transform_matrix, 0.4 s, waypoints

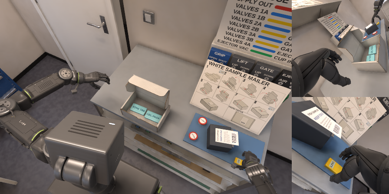R 449 -452 866, 0 0 -100, 100 -6 0, 59, tips 13 4 105, 18 75 105, 4 76 105, -11 76 102, -23 77 91. L 475 365 1025, 28 -32 -90, -60 68 -43, 58, tips 13 -4 105, 18 -75 105, 3 -75 105, -11 -75 102, -23 -76 91. Base. Camera 49 -161 1838, 47 28 -84, 45 -89 -5
right matrix: 0.060 0.998 0.001 0.449 0.998 -0.060 0.003 -0.452 0.003 0.001 -1.000 0.866; gripper: 0.059; thumb: 0.013 0.004 0.105; index: 0.018 0.075 0.105; middle: 0.004 0.076 0.105; ring: -0.011 0.076 0.102; little: -0.023 0.077 0.091
left matrix: -0.751 -0.597 0.283 0.475 -0.660 0.680 -0.318 0.365 -0.003 -0.426 -0.905 1.025; gripper: 0.058; thumb: 0.013 -0.004 0.105; index: 0.018 -0.075 0.105; middle: 0.003 -0.075 0.105; ring: -0.011 -0.075 0.102; little: -0.023 -0.076 0.091
base: 0.000 0.000 0.000

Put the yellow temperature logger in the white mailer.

right matrix: 0.060 0.998 0.001 0.450 0.998 -0.060 0.002 -0.450 0.002 0.000 -1.000 0.844; gripper: 0.034; thumb: 0.013 0.015 0.105; index: 0.018 0.060 0.105; middle: 0.004 0.060 0.105; ring: -0.011 0.061 0.102; little: -0.023 0.062 0.092
left matrix: -0.751 -0.596 0.283 0.475 -0.660 0.680 -0.318 0.365 -0.002 -0.426 -0.905 1.024; thumb: 0.012 -0.003 0.105; middle: 0.003 -0.076 0.105; little: -0.023 -0.076 0.092
base: 0.000 -0.001 0.001
